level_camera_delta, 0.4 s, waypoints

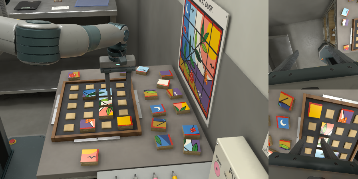R -64 612 908, 0 100 0, -99 0 -13, 64. L -192 362 1500, 0 100 0, 10 0 -99, 128. Base. Camera 673, 0 54 84, 100 0 0

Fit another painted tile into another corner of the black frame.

R642513472499495500500 L501500500500500500500 B500500500
